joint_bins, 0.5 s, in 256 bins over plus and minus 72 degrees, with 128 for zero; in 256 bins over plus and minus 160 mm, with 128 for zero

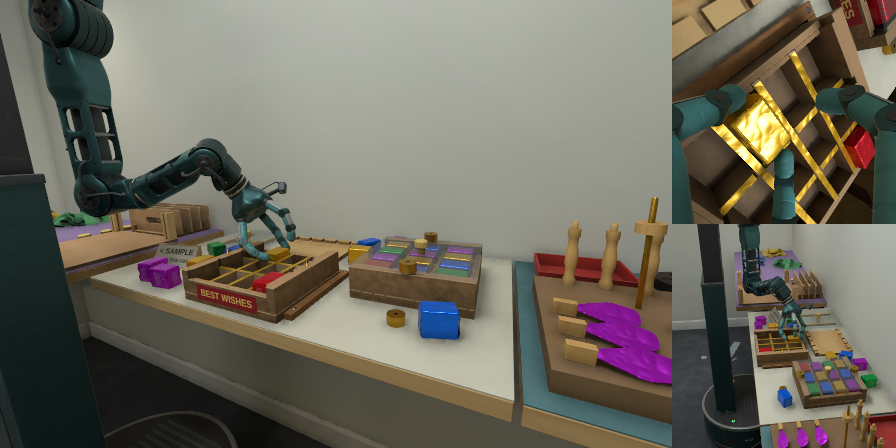R joints 69 -6 120 25 -85 75, 227 -360 73, -2 -64 -76, -88 -35 32, 65, tips 0 -43 152, 32 19 151, -37 21 152. Torso joints 708. Base. Camera -318 -777 261, 87 44 -21, 44 -90 -4

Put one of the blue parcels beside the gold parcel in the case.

122 138 130 124 119 141 119 128 128 128 129 129 128 128 128 128 128 128 128 128
